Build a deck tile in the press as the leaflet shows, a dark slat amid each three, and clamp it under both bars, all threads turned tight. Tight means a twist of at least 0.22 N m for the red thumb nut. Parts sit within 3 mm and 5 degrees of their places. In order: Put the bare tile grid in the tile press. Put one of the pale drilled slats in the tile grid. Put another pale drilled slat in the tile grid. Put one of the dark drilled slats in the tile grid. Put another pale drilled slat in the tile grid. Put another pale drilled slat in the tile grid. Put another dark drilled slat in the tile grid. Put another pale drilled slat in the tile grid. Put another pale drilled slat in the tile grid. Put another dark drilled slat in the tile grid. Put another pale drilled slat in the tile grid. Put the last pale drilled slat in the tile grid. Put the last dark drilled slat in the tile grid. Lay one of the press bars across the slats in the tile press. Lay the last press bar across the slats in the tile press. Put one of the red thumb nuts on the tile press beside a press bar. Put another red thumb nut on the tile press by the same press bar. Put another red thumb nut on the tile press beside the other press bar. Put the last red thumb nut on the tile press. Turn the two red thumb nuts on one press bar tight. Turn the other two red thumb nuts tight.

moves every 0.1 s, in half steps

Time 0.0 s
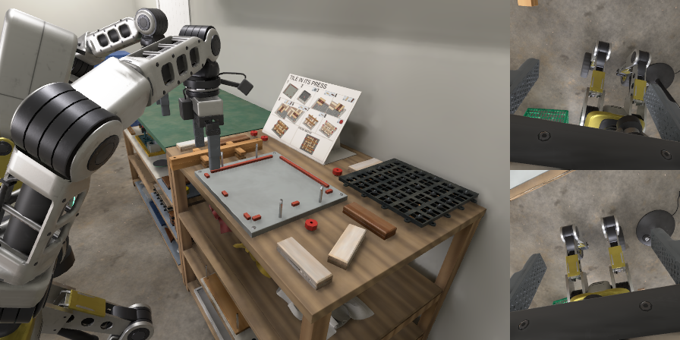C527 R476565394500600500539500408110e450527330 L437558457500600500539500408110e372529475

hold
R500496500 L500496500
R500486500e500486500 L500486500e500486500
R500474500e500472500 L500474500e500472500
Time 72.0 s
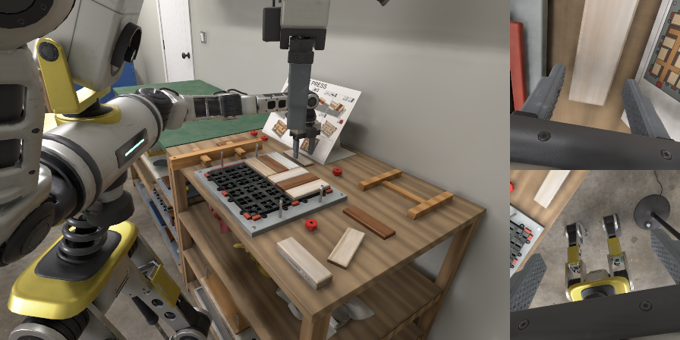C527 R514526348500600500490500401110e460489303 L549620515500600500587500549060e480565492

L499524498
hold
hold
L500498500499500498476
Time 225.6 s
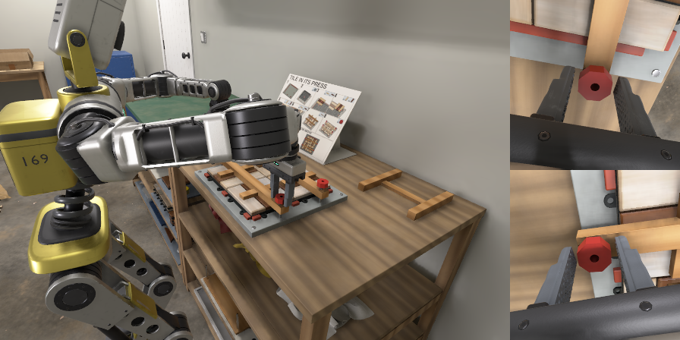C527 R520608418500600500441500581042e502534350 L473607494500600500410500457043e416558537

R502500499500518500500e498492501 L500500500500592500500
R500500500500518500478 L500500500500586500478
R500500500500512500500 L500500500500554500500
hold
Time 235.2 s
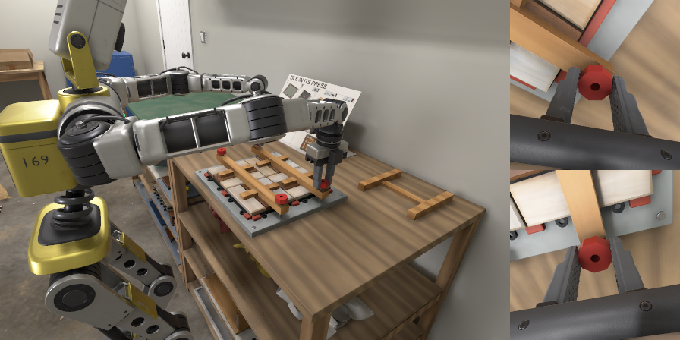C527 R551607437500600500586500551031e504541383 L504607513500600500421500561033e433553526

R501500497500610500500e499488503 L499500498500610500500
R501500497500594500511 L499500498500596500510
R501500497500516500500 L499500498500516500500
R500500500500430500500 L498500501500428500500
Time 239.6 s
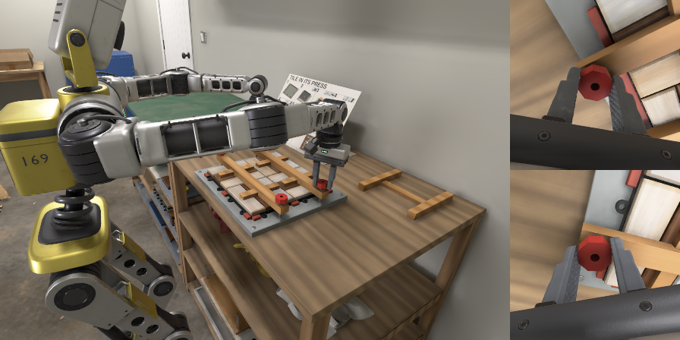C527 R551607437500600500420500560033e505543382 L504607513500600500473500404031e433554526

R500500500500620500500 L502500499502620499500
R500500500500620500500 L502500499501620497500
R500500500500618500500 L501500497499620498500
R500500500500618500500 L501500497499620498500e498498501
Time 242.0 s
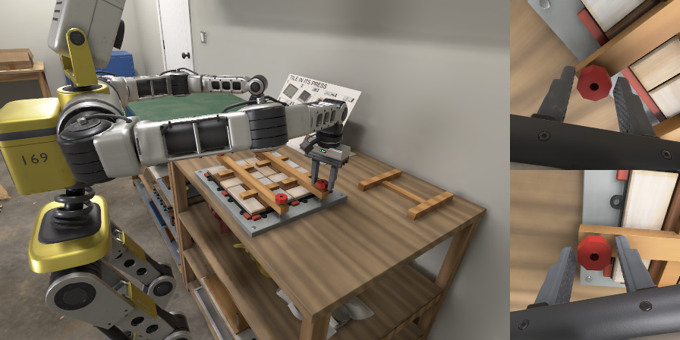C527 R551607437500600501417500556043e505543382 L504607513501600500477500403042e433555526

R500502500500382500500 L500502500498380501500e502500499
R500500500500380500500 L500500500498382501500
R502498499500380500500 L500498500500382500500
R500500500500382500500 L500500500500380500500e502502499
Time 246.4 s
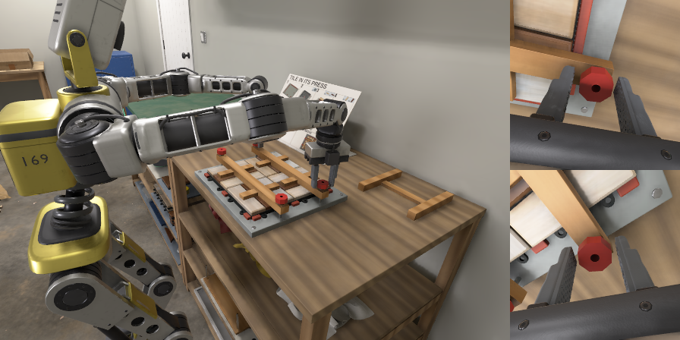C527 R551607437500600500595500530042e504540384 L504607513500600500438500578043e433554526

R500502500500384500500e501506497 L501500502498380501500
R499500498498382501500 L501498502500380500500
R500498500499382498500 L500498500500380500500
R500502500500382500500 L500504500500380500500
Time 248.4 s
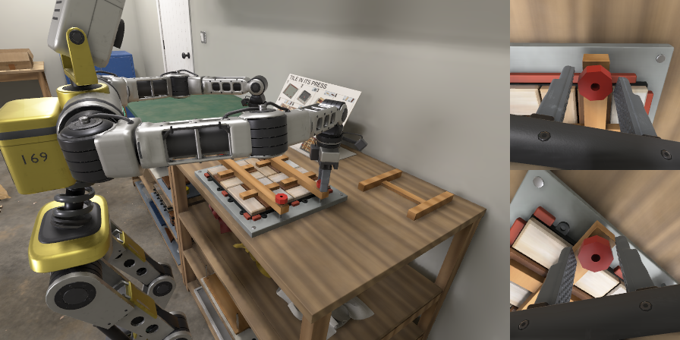C527 R551607437500600500503500400042e505546382 L504607513500600500590500543043e433556526

R500500500500396500480 L500500500500396500479e500502500
R500500500500474500500 L500500500500476500500
R500500500500558500500 L500500500500560500500
R500500500500596500500 L500500500500600500500
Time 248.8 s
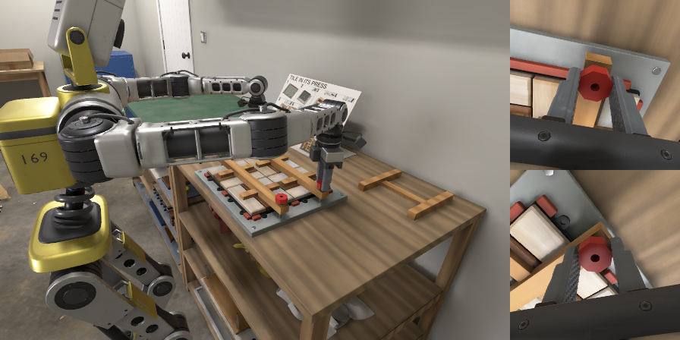C527 R551607437500600500514500401033e505547382 L504607513500600500586500552031e433556526

R500500500500602500500 L500500500500608500500e501490502
R500500500500604500500e499492503 L500500500500608500500
R501500502500604500500 L500500500500608500500
R501500502500604500500 L500500500500608500500
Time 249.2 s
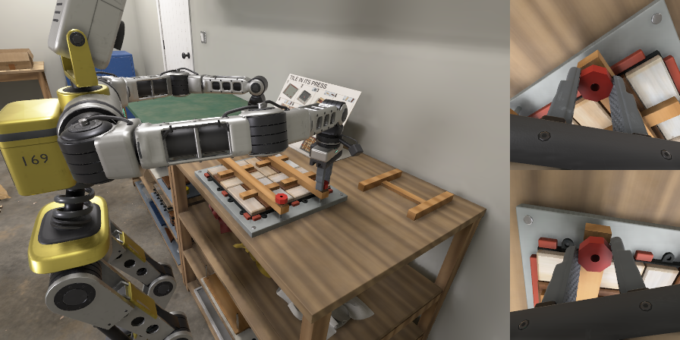C527 R551607437500600500433500426033e505546382 L504607513500600500593500464031e433554526

R501500502500604500500 L500500500500608500500
R501500502500604500500 L500500500500608500500
R501500502500604500500 L500500500499608498500
R501500502500604500500 L500500500499608498500
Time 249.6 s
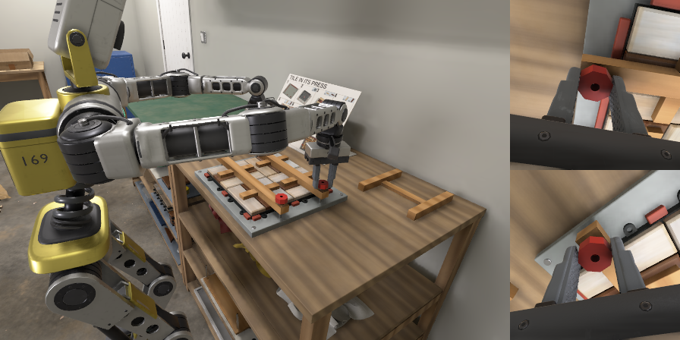C527 R551607437500600500400500495033e505545382 L504607513500600500538500408031e433555526

R501500502500604500500 L500500500500608500500
R501500502500604500500 L502500499500608500500e498490501
R501500502500602500500e496490501 L502500499499608498500
R501500502500602500500 L502500499499608498500
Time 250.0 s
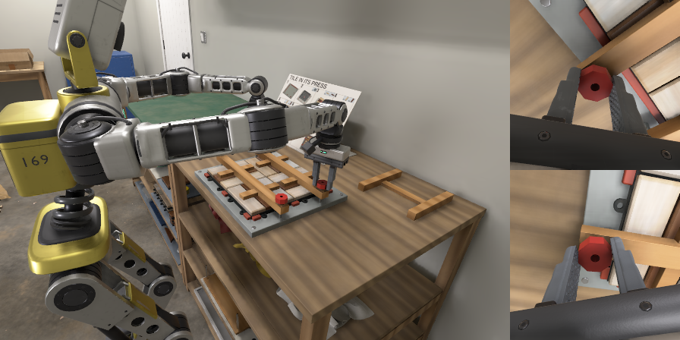C527 R551607437500600500425500566033e505544382 L504607513500600500459500409031e433554526

R503500501500604500500 L501500497499608498500
R503500501500604500500 L501500497499608498500
R503500501499604498500 L501500497500608500500
R503500501499604498500 L499500498500608500500
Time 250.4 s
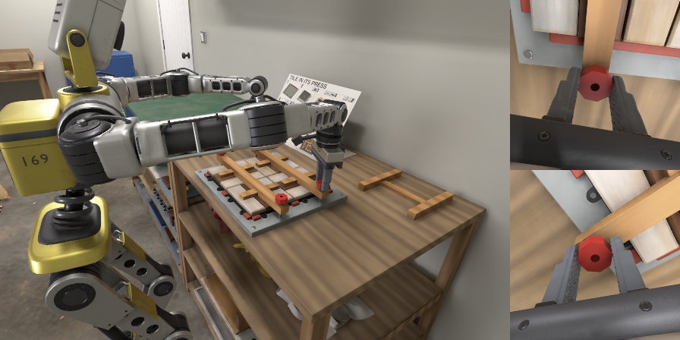C527 R551607437500600500493500600033e505543383 L504607513500600500406500466031e433554526

R503500501499592498510 L499500498499594498511
R503500501499536498500 L499500498500530500500e500496500
R500500500500474500500 L500500500500460500500
R500502500500444500500 L500500500500426500500
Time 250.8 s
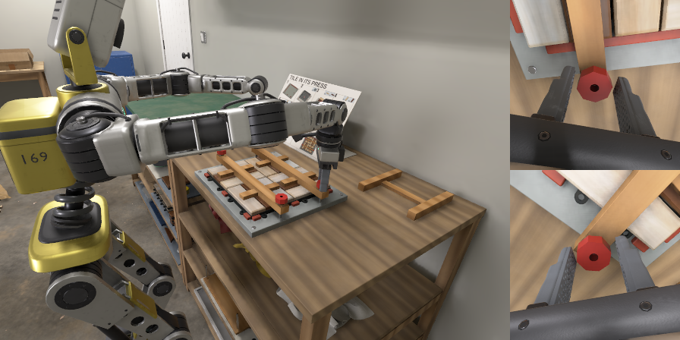C527 R551607437500600500506500600043e505542383 L504607513500600500404500473042e433554526

R501502497500440500500 L500502500500418500500
R500500500500440500500 L501500502500418500500e501496502
R500500500500444500500e501504502 L500500500500426500500
R500498500500466500500 L501498502500454500500
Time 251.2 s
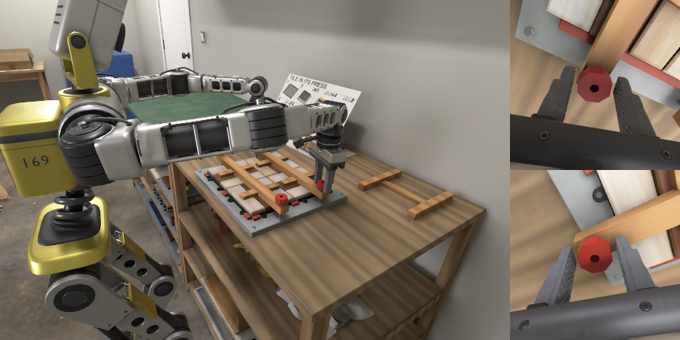C527 R551607437500600500465500593043e505544383 L504607513500600500433500426042e433554526

L500498500500482500500
R499504498500498500500
R500502500
R500500500500502500477 L500498500500502500478
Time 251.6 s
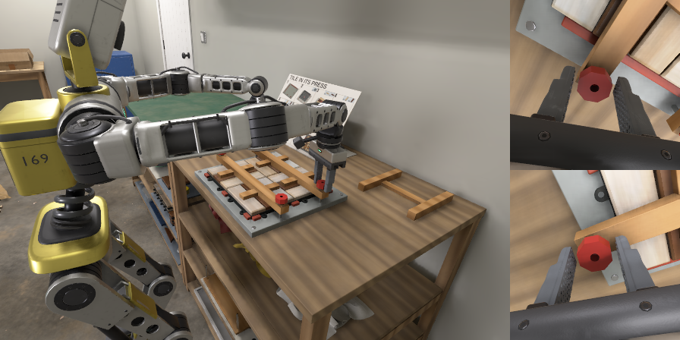C527 R551608437500600500462500593037e505543382 L504608513500600500436500423042e433553526

R500500500500504500500 L500498500500498500500
R500500500500510500500 L500498500500502500500
R500500500500536500500 L498500501500532500500
R500500500500564500500 L498500501500564500500
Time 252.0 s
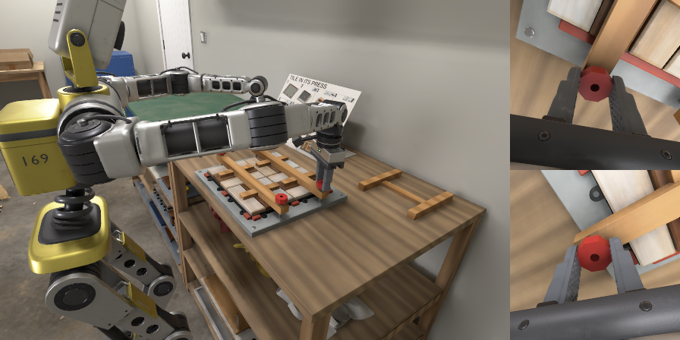C527 R551608437500600500475500597031e505543382 L504607513500600500429500429031e433553526

R500500500500576500500 L498500501500578500500
R500500500500578500500 L498500501500582500500
R500500500500578500500 L498500501500582500500
R500500500500578500500 L498500501500582500500
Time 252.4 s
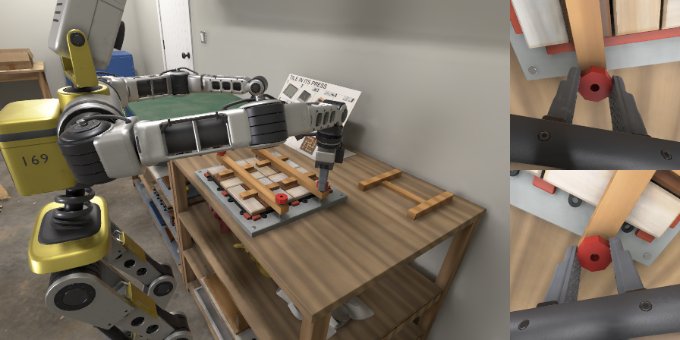C527 R551608437500600500539500592031e505542383 L504607513500600500401500489031e433554526

R500500500500578500500 L500500500500584500500
R500500500500576500500 L500500500500580500500
R500500500500564500500 L500500500500566500500
R498500501500548500500 L500500500500548500500
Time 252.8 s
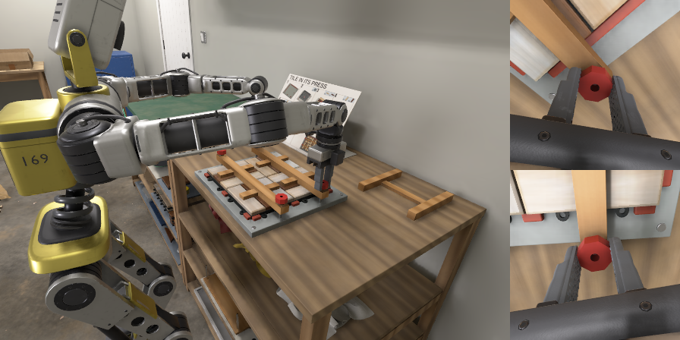C527 R551608437500600500578500563031e505542383 L504607513500600500409500541031e433555526

R500500500500528500500 L500500500500528500500
hold
hold
R500500500500504500515 L500498500500502500515
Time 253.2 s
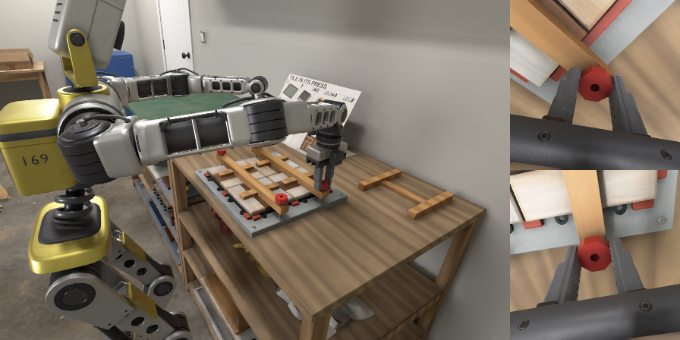C527 R551608437500600500582500557031e505542383 L504607513500600500412500547033e433555526

R500498500
L500498500
hold
hold
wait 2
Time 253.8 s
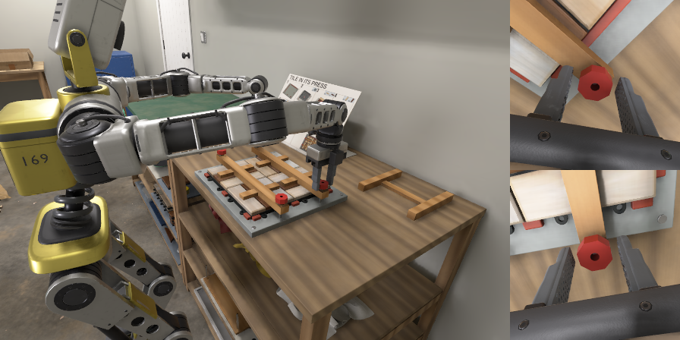C527 R551607437500600500583500556046e505541383 L504607513500600500412500548046e433554526

hold
R500494500 L500494500e498492501
R498476501 L500476500e499480503
R496454499e495472497 L496454499
R485424492 L482424495
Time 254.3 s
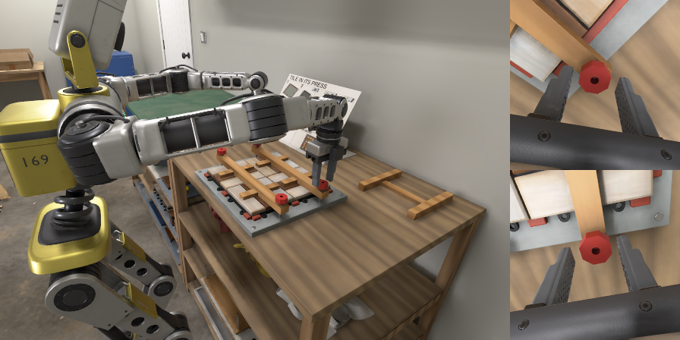C527 R551604437500600500583500556046e504539383 L504604513500600500412500548046e433551526

R469402482500500500524 L465402488500500500524
R444406467 L441406479
R429420459 L425420473
R436442463 L430440476
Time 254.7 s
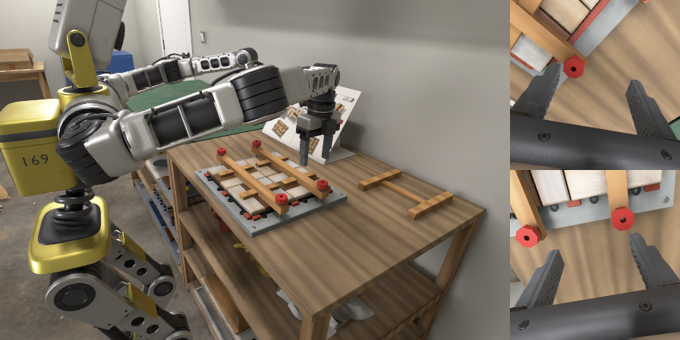C527 R540583431501600500583499556070e502525370 L492583509500600500412500548070e425543531

R454460472 L448460482
R477480486 L474482491
R492494496
L500500500
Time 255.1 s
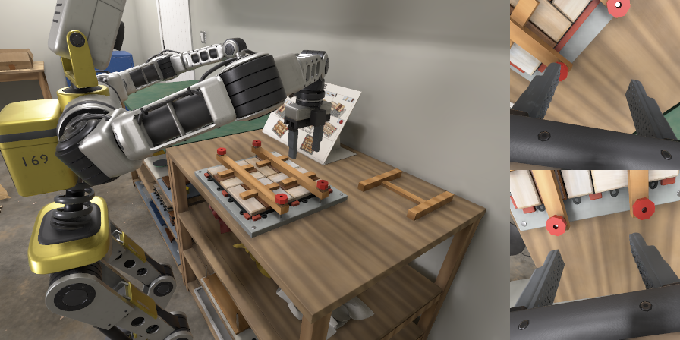C527 R534577427501600500583500556070e500521363 L485577506500600500412500548070e421542534

R500502500
hold
hold
hold
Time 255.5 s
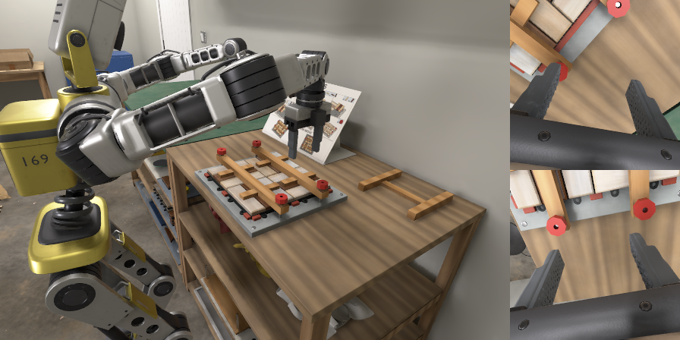C527 R534577427500600500583500556070e500522364 L485577506500600500412500548070e421542534

hold
hold
hold
hold
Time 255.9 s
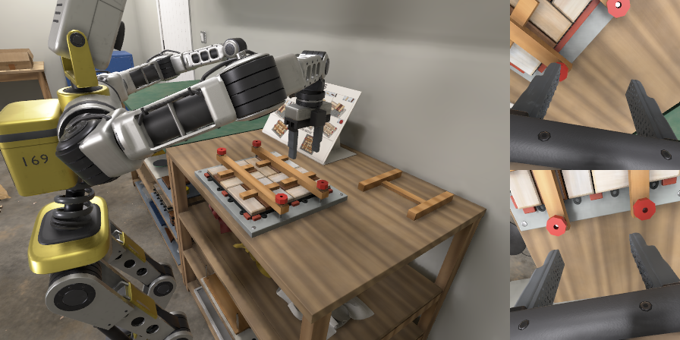C527 R534577427500600500583500556070e500522364 L485577506500600500412500548070e421542534

done
